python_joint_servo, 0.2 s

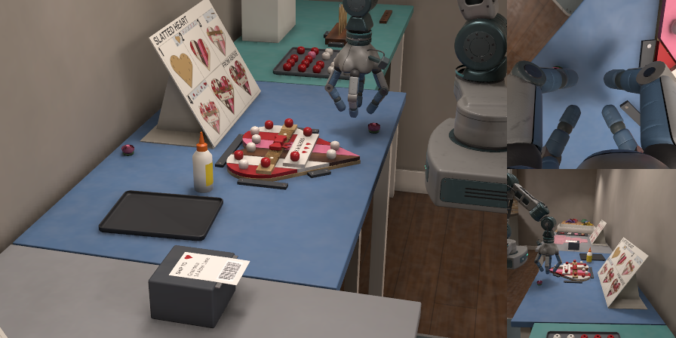R joints 81 -74 6 131 0 42 -8, 370 -199 79, 1 0 -100, 100 3 1, 49, tips 0 -35 157, 34 0 156, 0 33 156, -34 0 156. Torso joints 579. Base. Camera 83 1707 783, 25 -88 -41, -96 -27 -1
arm.servo_j([1.406, -1.285, 0.111, 2.290, 0.000, 0.736, -0.147])
arm.gripper.move(0.049)
arm.move_thumb(0.000, -0.035, 0.157)
arm.move_index(0.034, 0.000, 0.156)
arm.move_middle(0.000, 0.033, 0.156)
arm.move_ring(-0.034, 0.000, 0.156)
torso.move(0.579)
base.move(0.000, 0.000, 0.000)

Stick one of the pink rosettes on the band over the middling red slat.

arm.servo_j([1.486, -1.251, 0.101, 2.339, 0.003, 0.699, -0.262])
arm.gripper.move(0.041)
arm.move_thumb(0.000, -0.030, 0.156)
arm.move_index(0.026, 0.000, 0.154)
arm.move_middle(0.000, 0.025, 0.154)
arm.move_ring(-0.027, 0.000, 0.154)
